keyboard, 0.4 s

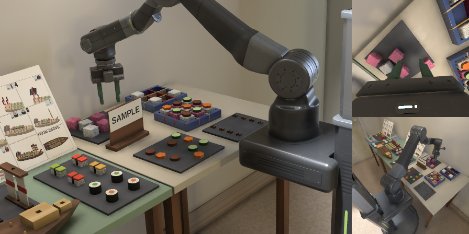R -276 708 1926, 0 100 0, 97 0 26, 46. Base. Camera 800, -2 38 93, 100 6 0

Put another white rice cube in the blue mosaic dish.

> a70 f9 s58 q19
